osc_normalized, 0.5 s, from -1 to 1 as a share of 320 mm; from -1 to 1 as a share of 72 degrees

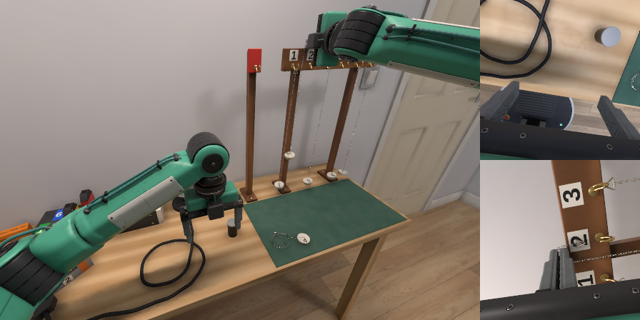R 694 -453 529, 98 -21 -5, -5 1 -100, 2. L 490 -97 133, 0 0 -100, 0 -100 0, 110. Camera 134 -34 527, 82 -30 -49, -34 -94 0

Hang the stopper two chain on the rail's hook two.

[-0.130, 0.022, -0.024, 0.000, 0.000, -0.001, 0.93, -0.003, -0.005, 0.000, 0.001, 0.001, -0.002, -1.00]
